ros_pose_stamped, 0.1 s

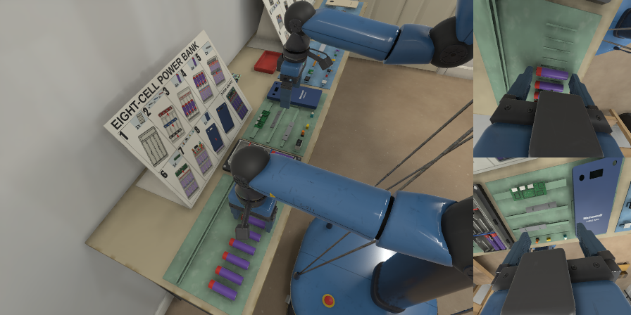R 421 -217 104, 0 0 -100, 0 -100 0, 94. L 381 179 26, 0 0 -100, -100 0 0, 75. Base. Camera 270 422 626, 30 -53 -79, -91 -42 -7
right_pose: {position: {x: 0.4207, y: -0.2166, z: 0.1037}, orientation: {x: 1.000, y: 0.000, z: 0.000, w: 0.000}}
right_gripper: {position: 0.0940}
left_pose: {position: {x: 0.3809, y: 0.1786, z: 0.0264}, orientation: {x: 0.707, y: -0.707, z: 0.002, w: 0.001}}
left_gripper: {position: 0.0749}
base: {forward: 0.0000, left: 0.0000, turn_left: 0.000}

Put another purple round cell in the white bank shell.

left_pose: {position: {x: 0.3812, y: 0.1785, z: 0.0264}, orientation: {x: 0.707, y: -0.707, z: 0.002, w: 0.001}}
left_gripper: {position: 0.0349}
base: {forward: 0.0001, left: 0.0000, turn_left: 0.000}
